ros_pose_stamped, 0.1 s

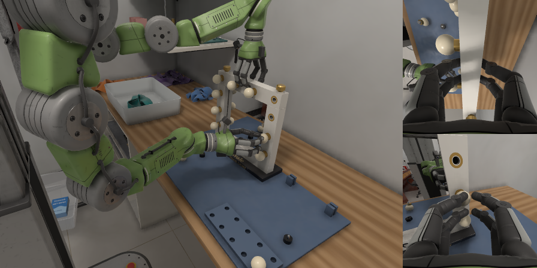R 575 -137 958, 94 -32 -10, -32 -95 1, 5, tips 19 -10 147, 18 11 147, -18 10 146, -18 -10 147. L 640 5 1106, 2 0 -100, 100 5 2, 26, tips 18 22 144, 18 -20 144, -18 -20 144, -18 23 145. Base. Camera 40 -646 1391, 46 74 -50, 86 -52 2
right_pose: {position: {x: 0.5747, y: -0.1371, z: 0.9579}, orientation: {x: 0.732, y: -0.116, z: 0.662, w: 0.110}}
right_gripper: {position: 0.0049}
right_thumb: {thumb_x: 0.0187, thumb_y: -0.0101, thumb_z: 0.1465}
right_index: {index_x: 0.0184, index_y: 0.0108, index_z: 0.1469}
right_middle: {middle_x: -0.0184, middle_y: 0.0101, middle_z: 0.1464}
right_ring: {ring_x: -0.0184, ring_y: -0.0099, ring_z: 0.1466}
left_pose: {position: {x: 0.6404, y: 0.0046, z: 1.1061}, orientation: {x: 0.689, y: 0.725, z: 0.007, w: 0.010}}
left_gripper: {position: 0.0265}
left_thumb: {thumb_x: 0.0182, thumb_y: 0.0225, thumb_z: 0.1442}
left_index: {index_x: 0.0184, index_y: -0.0200, index_z: 0.1441}
left_middle: {middle_x: -0.0184, middle_y: -0.0199, middle_z: 0.1442}
left_ring: {ring_x: -0.0184, ring_y: 0.0226, ring_z: 0.1447}
base: {forward: 0.0000, left: 0.0000, turn_left: 0.000}

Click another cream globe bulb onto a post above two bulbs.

right_pose: {position: {x: 0.5752, y: -0.1376, z: 0.9571}, orientation: {x: 0.733, y: -0.116, z: 0.662, w: 0.110}}
right_gripper: {position: 0.0063}
right_thumb: {thumb_x: 0.0182, thumb_y: -0.0105, thumb_z: 0.1472}
right_index: {index_x: 0.0184, index_y: 0.0118, index_z: 0.1469}
right_middle: {middle_x: -0.0184, middle_y: 0.0111, middle_z: 0.1464}
right_ring: {ring_x: -0.0184, ring_y: -0.0102, ring_z: 0.1468}
left_pose: {position: {x: 0.6416, y: 0.0049, z: 1.1042}, orientation: {x: 0.689, y: 0.724, z: 0.008, w: 0.009}}
left_gripper: {position: 0.0118}
left_thumb: {thumb_x: 0.0179, thumb_y: -0.0167, thumb_z: 0.1217}
left_index: {index_x: 0.0184, index_y: 0.0298, index_z: 0.1082}
left_middle: {middle_x: -0.0184, middle_y: 0.0298, middle_z: 0.1081}
left_ring: {ring_x: -0.0184, ring_y: -0.0293, ring_z: 0.1080}
